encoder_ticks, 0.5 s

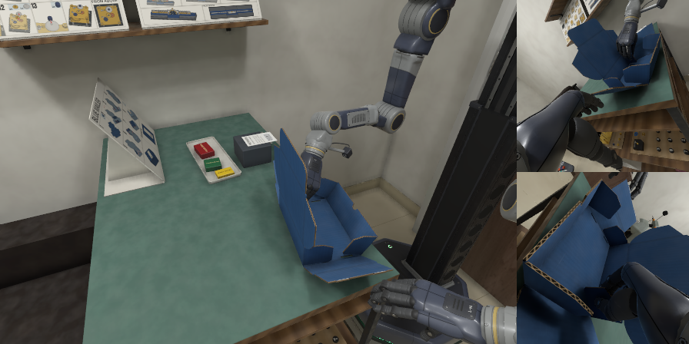R joints 1 12 -12 86 24 -56 -74, 537 -78 841, 48 -18 -86, 34 94 0, 0, tips 17 42 123, 20 55 126, 6 51 125, -12 46 121, -28 50 109. L joints 32 32 9 56 56 -96 -97, 515 306 858, 21 -35 -91, -46 79 -41, 91, tips 15 6 125, 21 -99 125, 4 -100 126, -12 -101 122, -27 -97 106. Torso joints 644. Base. Camera 859 483 1387, -29 -77 -57, -93 37 -2
2055,2182,1908,3030,2316,1415,1208,0,17,42,123,20,55,126,6,51,125,-12,46,121,-28,50,109,2412,2407,2153,2681,2681,951,943,91,15,6,125,21,-99,125,4,-100,126,-12,-101,122,-27,-97,106,644,0,0,2048

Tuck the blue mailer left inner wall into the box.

2055,2183,1908,3023,2318,1416,1205,0,13,77,103,19,27,110,5,42,120,-11,43,119,-29,50,109,2307,2218,2223,2861,2833,1069,1079,92,15,7,125,21,-100,125,4,-100,126,-12,-101,122,-27,-101,104,644,0,0,2048
